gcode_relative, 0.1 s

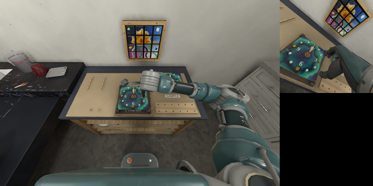R 477 -24 998, 0 1 -100, 100 0 0, 60, tips 15 9 125, 23 84 126, 6 84 126, -10 41 66, -21 39 60. Base. Head 0 54. Camera 127 -3 1457, 59 0 -81, 0 -100 0

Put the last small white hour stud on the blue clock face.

M2
